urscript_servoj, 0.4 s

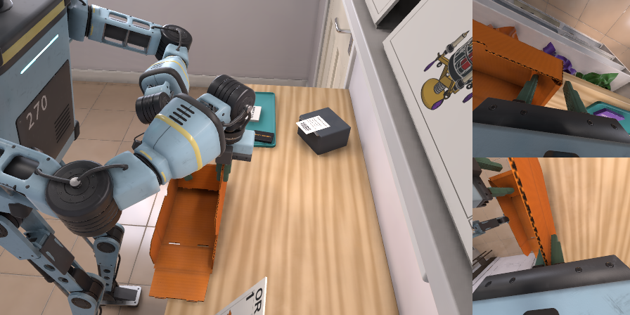R joints 94 21 -74 77 84 -103 -35, 522 -111 186, -9 2 -100, 100 0 -9, 3. L joints 79 22 -90 113 49 -91 -78, 403 38 50, 32 0 -95, -18 98 -6, 50. Torso joints 499. Base. Camera 613 -734 811, -7 74 -67, 99 10 0
servoj([1.6349, 0.3617, -1.2936, 1.3390, 1.4734, -1.7912, -0.6107]) # right
rq_move(248) # right
servoj([1.3820, 0.3763, -1.5708, 1.9690, 0.8466, -1.5810, -1.3645]) # left
rq_move(138) # left
set_torso([0.499])
set_base([0.000, 0.000, 0.0000])

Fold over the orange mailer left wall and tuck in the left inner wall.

servoj([1.6243, 0.3535, -1.3019, 1.3209, 1.4810, -1.7967, -0.6190]) # right
rq_move(255) # right
servoj([1.4227, 0.3571, -1.7074, 1.9016, 0.5140, -1.4774, -1.4728]) # left
rq_move(177) # left
set_torso([0.498])
set_base([0.000, 0.000, 0.0002])
